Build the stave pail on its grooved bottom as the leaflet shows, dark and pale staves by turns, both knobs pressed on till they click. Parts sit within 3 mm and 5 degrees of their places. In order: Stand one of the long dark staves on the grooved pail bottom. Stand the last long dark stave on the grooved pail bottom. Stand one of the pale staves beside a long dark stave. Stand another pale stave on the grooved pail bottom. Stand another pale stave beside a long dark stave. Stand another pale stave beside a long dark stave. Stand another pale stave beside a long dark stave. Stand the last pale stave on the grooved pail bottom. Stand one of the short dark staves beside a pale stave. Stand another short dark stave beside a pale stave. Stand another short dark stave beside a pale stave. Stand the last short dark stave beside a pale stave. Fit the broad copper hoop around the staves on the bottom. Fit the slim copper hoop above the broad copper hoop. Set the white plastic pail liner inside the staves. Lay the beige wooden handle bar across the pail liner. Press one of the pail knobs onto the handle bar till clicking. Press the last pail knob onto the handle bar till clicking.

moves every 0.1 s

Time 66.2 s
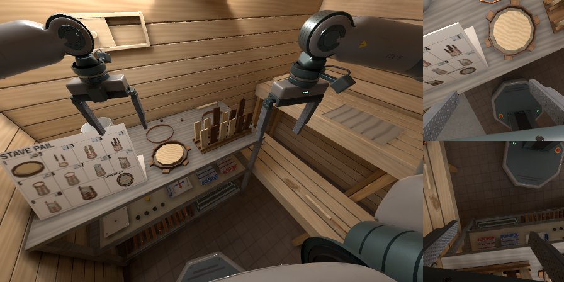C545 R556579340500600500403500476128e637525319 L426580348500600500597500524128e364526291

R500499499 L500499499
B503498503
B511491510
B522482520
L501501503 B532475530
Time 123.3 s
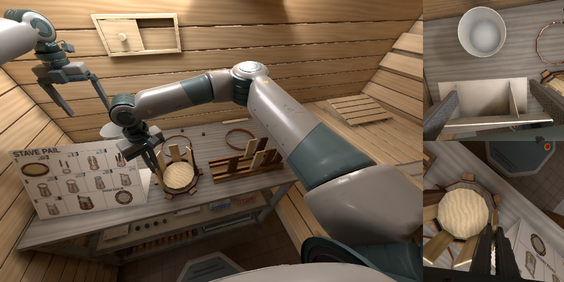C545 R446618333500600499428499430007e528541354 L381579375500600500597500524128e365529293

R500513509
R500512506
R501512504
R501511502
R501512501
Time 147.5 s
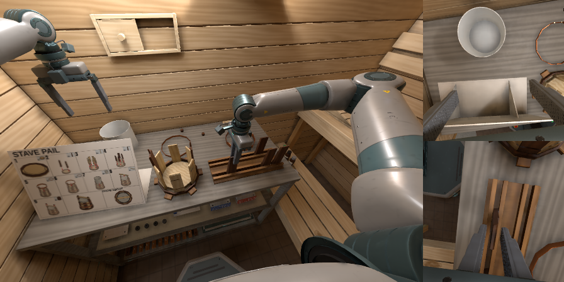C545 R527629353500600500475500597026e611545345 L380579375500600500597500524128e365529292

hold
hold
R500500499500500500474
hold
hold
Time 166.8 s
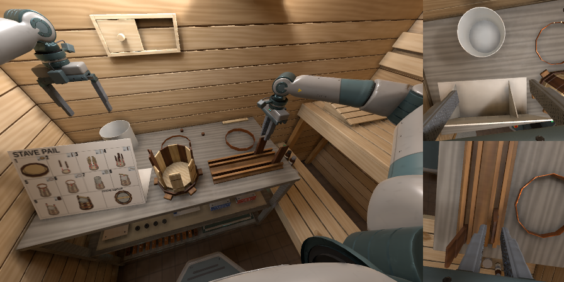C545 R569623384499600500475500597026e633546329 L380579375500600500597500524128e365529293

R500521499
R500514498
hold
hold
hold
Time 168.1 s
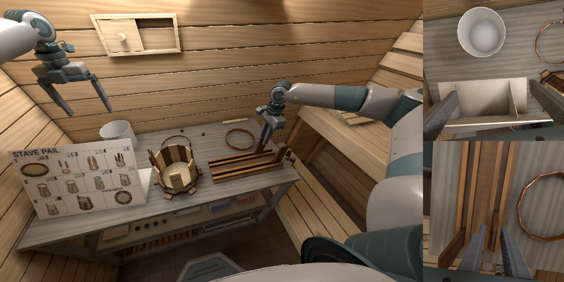C545 R568629384500600500475500597026e633548329 L380579375500600500597500524128e365529292

hold
R500499499500500500474
hold
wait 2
R500498499
R500491499
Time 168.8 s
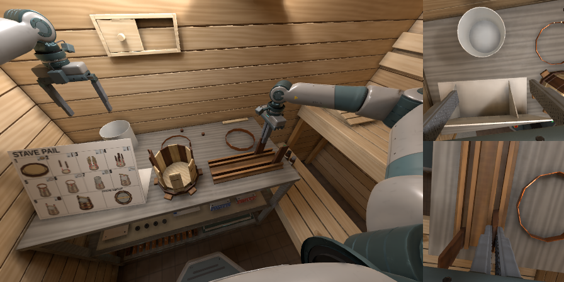C545 R568629384500600500475500597007e633548329 L380579375500600500597500524128e365529292

R500481499
R499471498500501500500e498487501
R496466496500504500500
R486469490500512500500
R473476483500522500500
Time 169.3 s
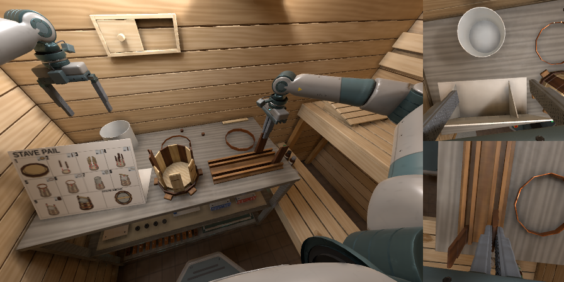C545 R567619383499600500480500598007e633544329 L380579375500600500597500524128e364529292

R459484475500534499500
R448489469500543500500
R442493466500548500500e471490523
R441496464500549500500e467490525
R440499463500550500500e462491527
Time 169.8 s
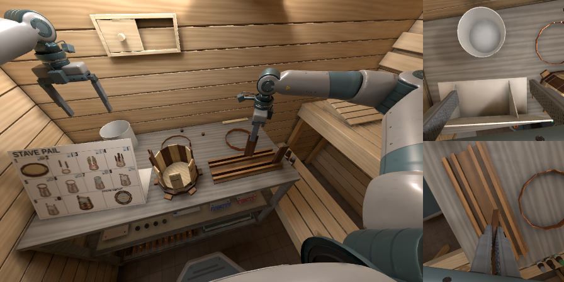C545 R547615372501600501537499593007e624540336 L380579375500600500597500524128e365529292

R440500462500551501500e458490527
R439501462500552501500
R439501461500552501500
R438501461499552501500
R438501461499552500500
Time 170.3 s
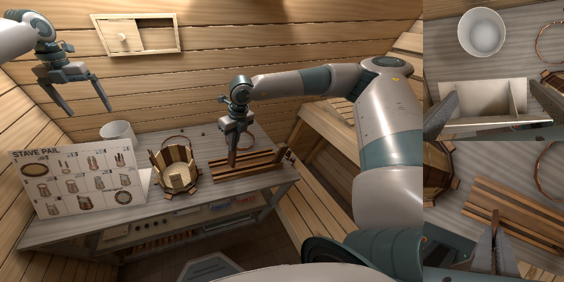C545 R522615356501600501590499544007e605536347 L380579375500600500597500524128e365529292

R439501461500552500500e436493524
R439501462500552500500e434492521
R440501463500553501500e433490516
R441501464500553501500
R443501467500552501500
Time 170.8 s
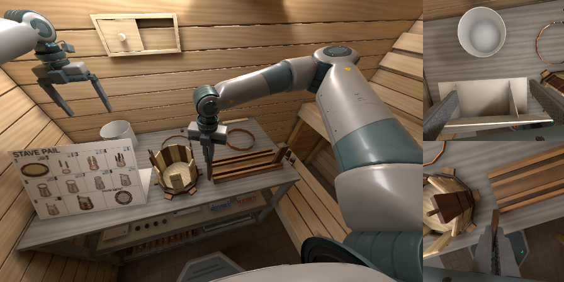C545 R496616341501600500596499471007e578532355 L380580375500600500597500524128e365529292

R446500471500548500500
R455500477500537500500
R467500483500524501500
R481500490500513501500
R492499495
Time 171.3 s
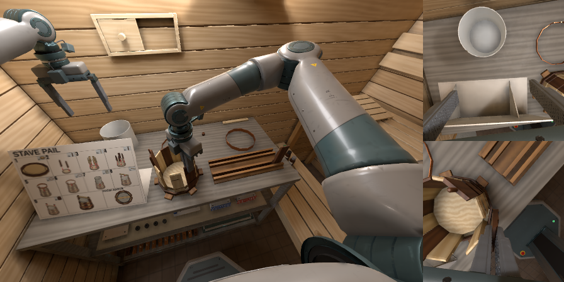C545 R479616332501600500571499429007e558530357 L380579375500600500597500524128e365529292

hold
hold
hold
hold
hold
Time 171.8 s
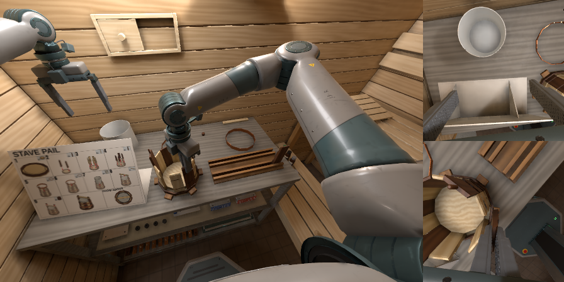C545 R478616332500600499569499428007e557530357 L380579375500600500597500524128e365529292

hold
R503500499
hold
hold
R502499500
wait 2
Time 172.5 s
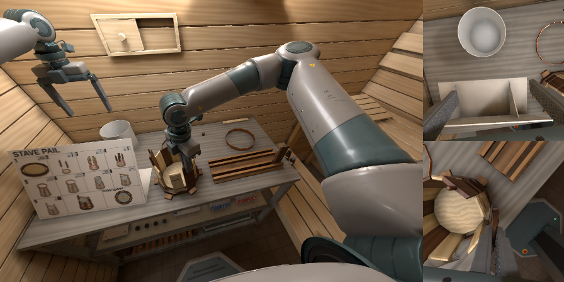C545 R478616332500600499569499428007e557530357 L380579375500600500597500524128e365529292

hold
R499502501
R496506503501500500500
R493511506
R492514507
R493514507
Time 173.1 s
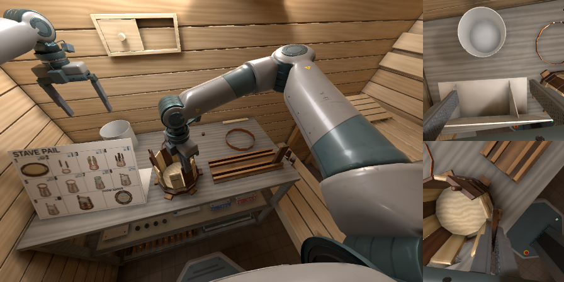C545 R476620334501600500569499428007e555533357 L380579375500600500597500524128e365529292

R495513506
R497511504
R499511501
R500511500
R501512500
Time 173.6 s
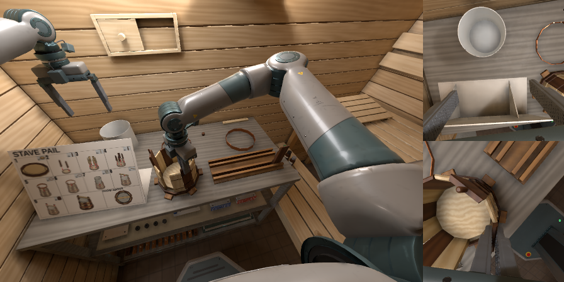C545 R475625336501600500569500428007e553536358 L380579375500600500597500524128e365529292

R501512500500500501500
R501510499
R501506499
hold
hold
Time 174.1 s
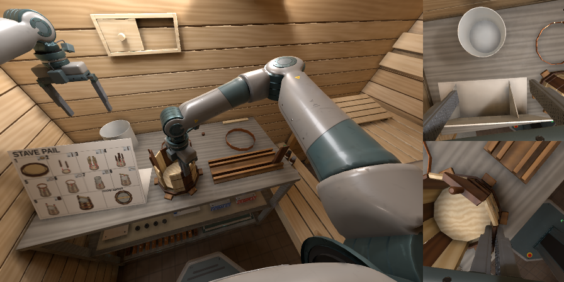C545 R474629336500600500569500428007e553539358 L380579375500600500597500524128e365529292

R502500499
hold
hold
R501500499500500500519
hold
hold
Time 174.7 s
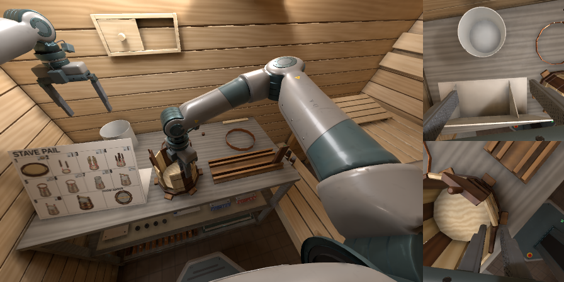C545 R474629336500600500569500428026e553539358 L380579375500600500597500524128e365529292

hold
R501494499
R502486499
R502476500e503484498
R503467500e505479497
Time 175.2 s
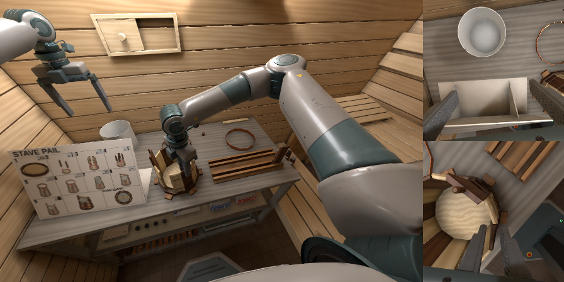C545 R475626336500600500569500428026e554537358 L380579375500600500597500524128e365529292

R510466502500501500500e513479497
R523471505500503500500e525483497
R542480510500505500500e545489497
R560486515500508500500e564494495
R574491519499510500500e577497490
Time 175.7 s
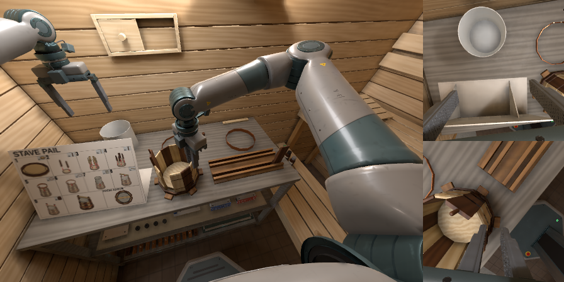C545 R486615339500600501566501425026e568530356 L381580375500600500597500524128e365529292

R580493521499512500500
R582496521500513500500
R582497521500514499500
R582498521500515499500
R582499522500515499500e577509464
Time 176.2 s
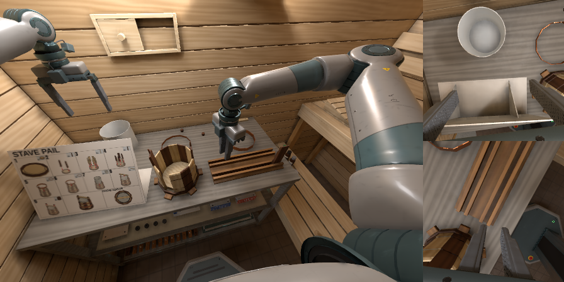C545 R518613349499600500551500414026e603531347 L380579375500600500597500524128e365529292

R582500522500514499500e573511460
R582501522500513500500e568512456
R582503522500511499500e562515455
R582503522500510499500e556516454
R581504522500509499500e550516454
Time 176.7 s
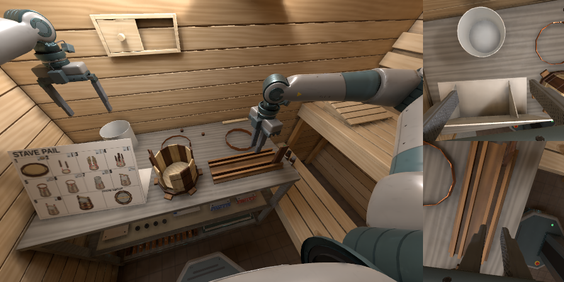C545 R552614359499600500534500406026e632537329 L380579375500600500597500524128e365529293

R581506522500507499500e544516455
R578507521500506499500e536515459
R573508520501505499500
R559510516501504499500
R540514511
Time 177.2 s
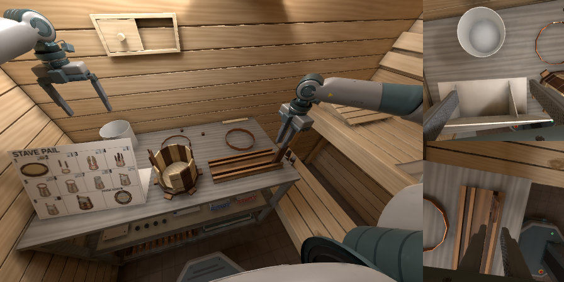C545 R583617368499600500526500403026e647543311 L380579375500600500597500524128e364529293

R522520506
R509526502
R503526500
R500521499
R500514499
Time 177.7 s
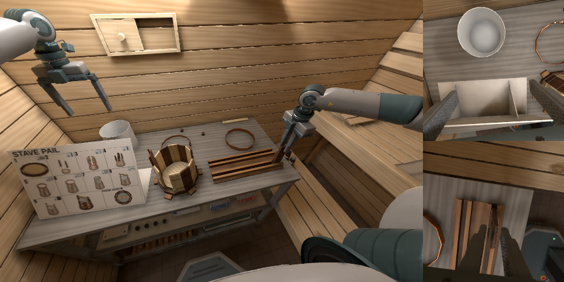C545 R589627369500600500525500403026e649546309 L380579375500600500597500524128e365529293

R499507499500500500500
hold
hold
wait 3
R499498498
R498498498
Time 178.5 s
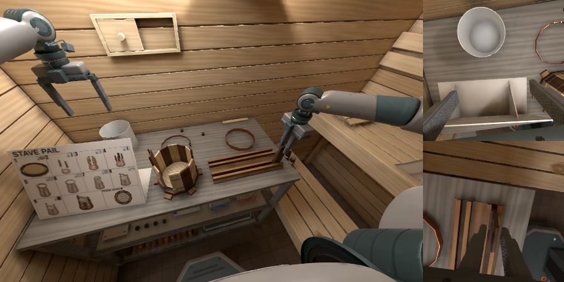C545 R589629369500600500525500403026e649547310 L380579375500600500597500524128e365529293

hold
hold
hold
hold
R500499499500500500474
hold
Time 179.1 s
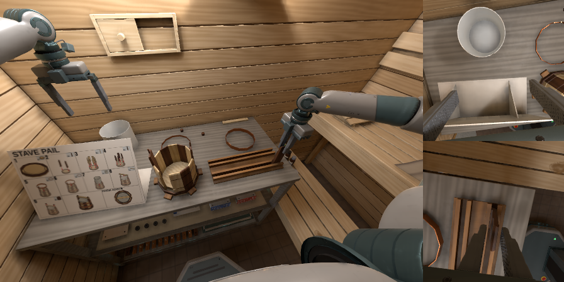C545 R589629369500600500525500403024e649547310 L380579375500600500597500524128e365529293

hold
hold
R499494499
R499486499
R499475498
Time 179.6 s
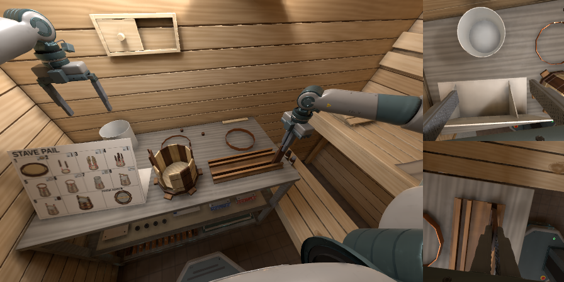C545 R589627369500600499525499403007e649547310 L380579375500600500597500524128e365529293

R497464497501499500500e499489500
R489458493501496500500e497487503
R475457487500491500500e493484509
R459459480500484500500e486483518
R445461474500478500500e478478526
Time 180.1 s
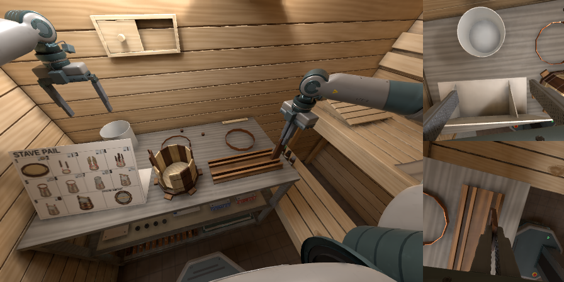C545 R580611365499600501536501407007e647542311 L380580375500600500597500524128e364529293

R436462472500473500500
R431465471499469500500
R428466473499466500500
R427468476499464500500e451471544
R426470479500462500500e446469543
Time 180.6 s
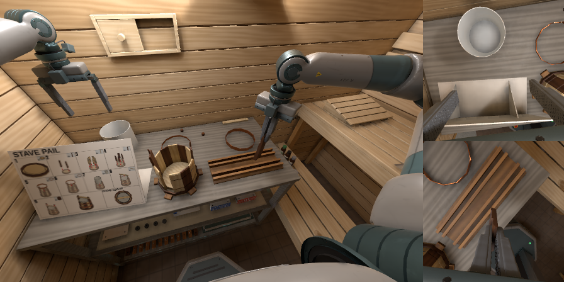C545 R551597355500600500574500433007e634531325 L380579375500600500597500524128e365529293

R426472480500460500500e441471542
R425474481500459500500e437473540
R425476480500459501500e432477537
R425479478499460501500e430478533
R425482475499460501500
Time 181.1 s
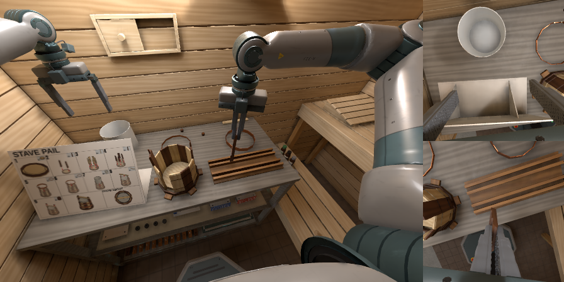C545 R521587347501600500599499485007e608519341 L380579375500600500597500524128e365529292

R425485473500460501500
R425489471500461501500
R426492469500462501500
R426496467500462500500
R427500466500462500500e418499511
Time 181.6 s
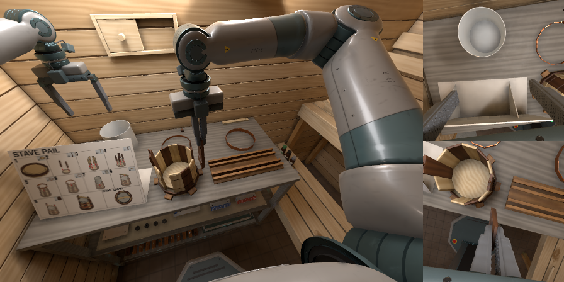C545 R489583335501600500592499540007e576514351 L380579375500600500597500524128e365529292

R427505465500461501500e418504507
R429512467500461501500e421511504
R433521470500460501500e425520502
R442532478500461501500
R453544486500463501500
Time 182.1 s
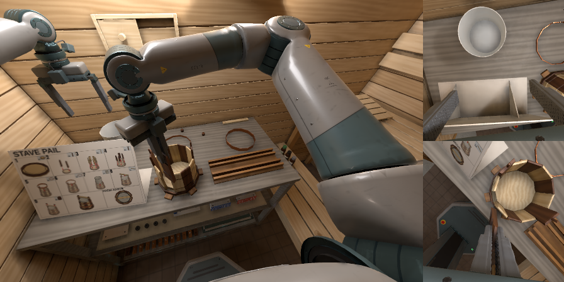C545 R462591323501600500556499583007e543518352 L380579375500600500597500524128e365529293

R466554496500468501500
R477561504500474501500
R487558508500482501500
R494547509500490501500
R498531507
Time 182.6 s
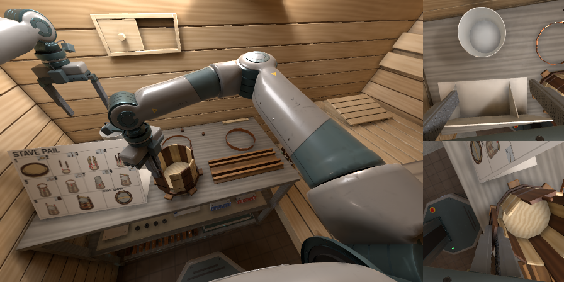C545 R453613325501600500528500596007e532535354 L381579375500600500597500524128e365529292

R500516504501498501500
hold
hold
hold
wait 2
R502499499
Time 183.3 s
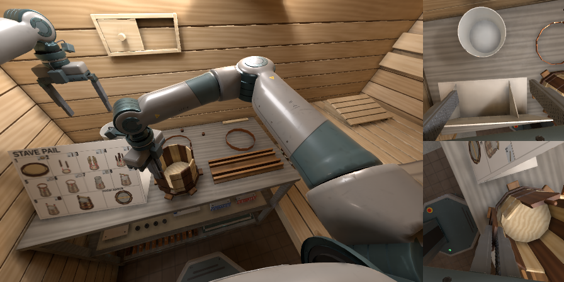C545 R453616325500600501527499596007e532538354 L381579375500600500597500524128e365529292

R503499499
R504499500
R503499500
hold
hold
R502504502499501500500
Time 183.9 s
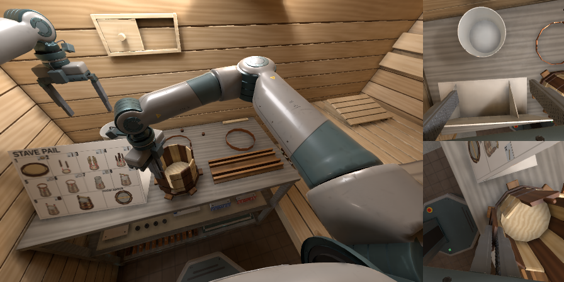C545 R453616326500600501527499596007e532538354 L381579375500600500597500524128e365529292

R503509505
R505513508
R505514510
R505514510500500500500
R504512508
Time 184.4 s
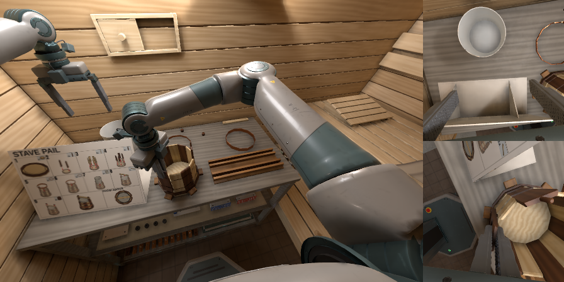C545 R454621329500600500528500596007e534542355 L381579375500600500597500524128e365529292

R503512505
R502511502
R501512500
R501512500
R501512499
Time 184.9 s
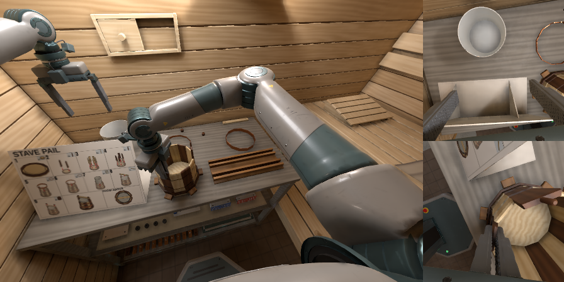C545 R455627331500600500528500596007e534545356 L381579375500600500597500524128e365529292

R501510499
hold
hold
hold
R502501499500500500523
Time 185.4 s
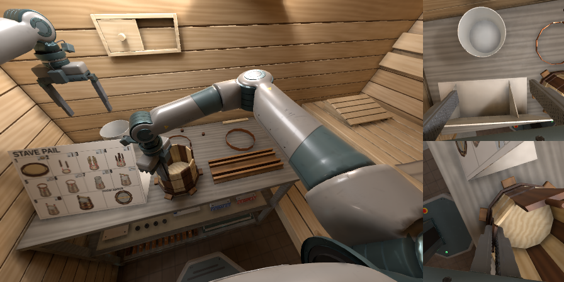C545 R455629331500600500528500596007e534547356 L380579375500600500597500524128e365529292

hold
hold
R501499499
R501497499
R501490499
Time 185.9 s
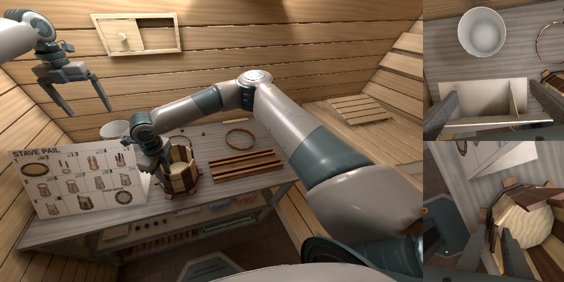C545 R455629330501600500528500596030e534547356 L381579375500600500597500524128e365529292

R501482499
R502472500
R503467502e504478499
R507470513500502500500
R514477526499505500500
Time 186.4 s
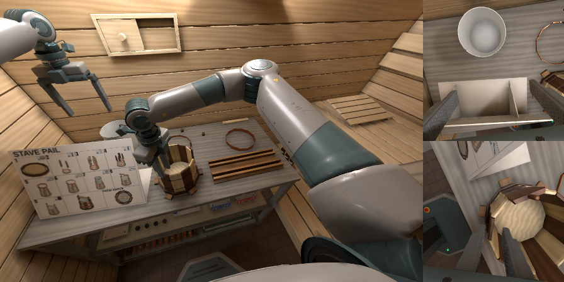C545 R456619333500600500529500596030e536540356 L381579375500600500597500524128e365529293

R522484545499509500500
R531488559500513500500
R537492568500517500500
R541497569500520500500
R544504567500525500500
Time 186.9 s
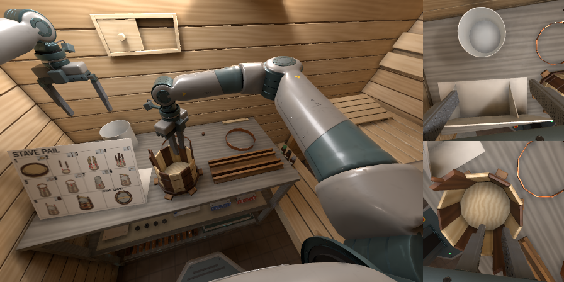C545 R468615358500600499549501587030e551539358 L380579375500600500597500524128e365529292

R548512564501528500500
R551520561501531500500
R553526557501532500500
R554530554501531500500
R555533552501530500500e532517498
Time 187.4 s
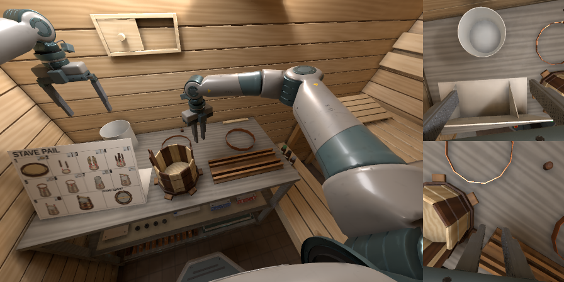C545 R489625383500600499582501558030e568545358 L380579375500600500597500524128e365529292

R556534551501529499500e529519497
R556534551501528500500e525519497
R557536550501527500500e521523497 Le503502504
R556536549501526500500
R555535546501523499500
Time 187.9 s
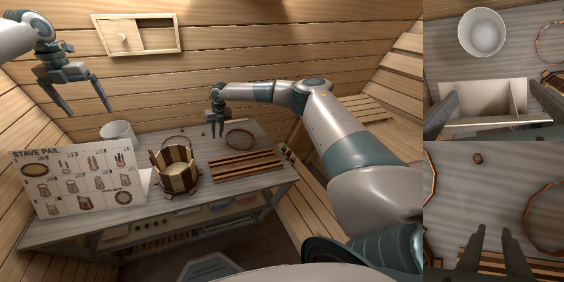C545 R512640404500600499598501522030e580553357 L380579375500600500597500524128e365530292

R550532542501520500500
R540525533501514500500
R528517523
R515509513
hold
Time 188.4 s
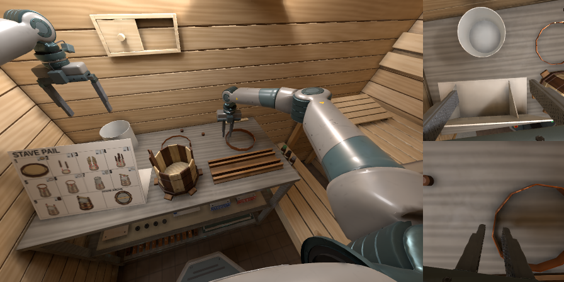C545 R525649416499600499600501506030e582560356 L380580375500600500597500524128e365530292

R502500501
hold
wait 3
R499499498
hold
hold
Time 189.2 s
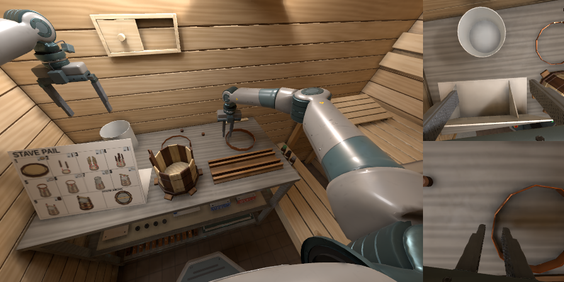C545 R525649416500600499600500507030e582560356 L380580375500600500597500524128e365530292

hold
hold
R500504499
R500510499
R500518499
R500523500
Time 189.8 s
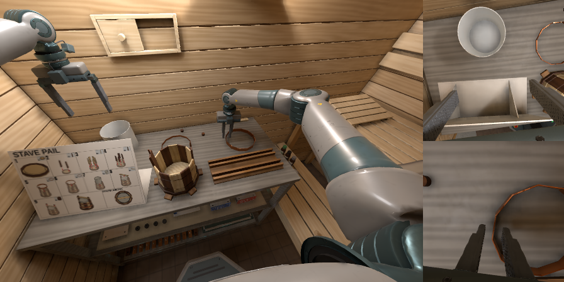C545 R525652416500600499600500507030e582562356 L380580375500600500597500524128e365530292

R500523500
R500519500
R501511500
R501505499
hold
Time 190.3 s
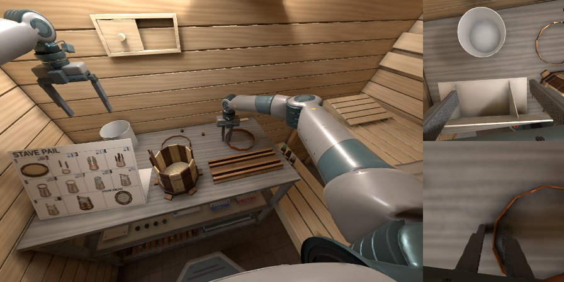C545 R525659416500600499600500507030e580566356 L380580375500600500597500524128e365530292

hold
hold
R500499499500500500470 L501499499500500500460
L501499499500500500460
L501499499500500500467
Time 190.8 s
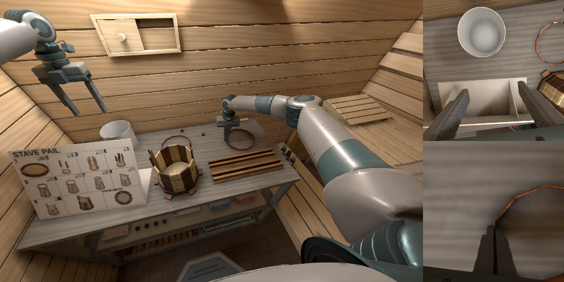C545 R525660417500600499600500507002e580566356 L380580375500600500597500524080e365530292

hold
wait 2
R500496498 L503500495
R501491499 L508502489
R499481498501501500500 L518506477501500500500
R497468496501502499500 L530511463
